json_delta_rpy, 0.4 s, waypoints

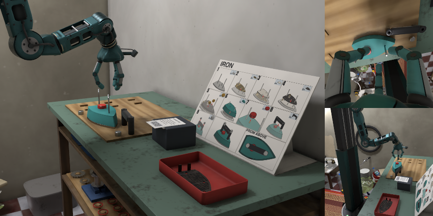R 414 167 161, 0 1 -100, -53 -85 -1, 52, tips 0 -34 152, 30 17 152, -30 17 152. Base. Camera 238 -1181 440, 26 93 -26, 96 -27 1

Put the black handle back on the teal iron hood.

{"arm": {"position": {"x": 42.9, "y": -75.6, "z": -20.1}, "rotation": {"roll": -0.3, "pitch": -0.2, "yaw": 4.1}, "thumb": {"thumb_x": 0.0, "thumb_y": 0.6, "thumb_z": 0.0}, "index": {"index_x": 0.2, "index_y": 0.5, "index_z": 0.0}, "middle": {"middle_x": 0.0, "middle_y": -0.3, "middle_z": 0.1}}}
